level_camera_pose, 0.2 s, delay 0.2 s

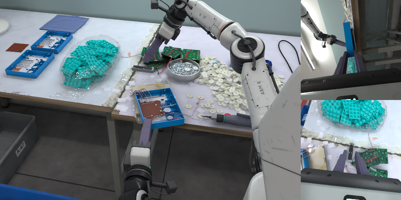R -2 556 949, -48 87 10, 21 0 98, 29. L -1 600 608, 11 0 99, 0 100 0, 24. Camera 625, 1 63 77, 100 -1 0
R499639487452587510521500598029 L500650402511500599500600500024

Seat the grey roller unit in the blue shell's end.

R499646487452587511521500598029 L500649402511500599500600499014
